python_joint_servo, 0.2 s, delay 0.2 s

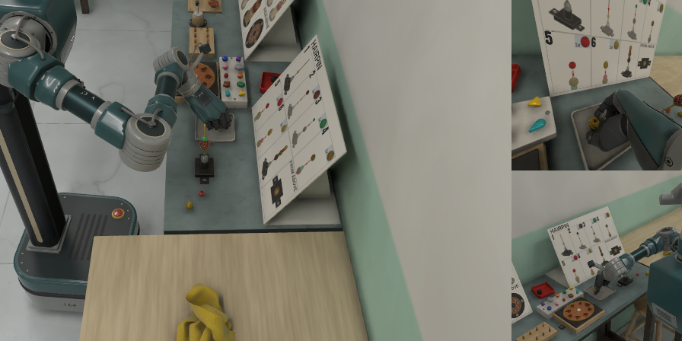R joints 76 28 -97 118 -146 96 -43, 501 5 19, 20 26 -94, 78 -62 -1, 19, tips 15 23 124, 15 71 125, 7 44 74, -10 40 67, -21 39 60. Torso joints 665. Base. Camera 560 -1099 1069, 4 66 -75, 100 4 8
arm.servo_j([1.330, 0.489, -1.695, 2.064, -2.553, 1.681, -0.753])
arm.gripper.move(0.019)
arm.move_thumb(0.015, 0.023, 0.124)
arm.move_index(0.015, 0.071, 0.125)
arm.move_middle(0.007, 0.044, 0.074)
arm.move_ring(-0.010, 0.040, 0.067)
arm.move_little(-0.021, 0.039, 0.060)
torso.move(0.665)
base.move(0.000, 0.000, 0.000)

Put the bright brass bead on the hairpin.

arm.servo_j([1.327, 0.488, -1.687, 2.060, -2.543, 1.687, -0.743])
arm.gripper.move(0.013)
arm.move_thumb(0.015, 0.027, 0.124)
arm.move_index(0.015, 0.066, 0.125)
arm.move_middle(0.006, 0.044, 0.074)
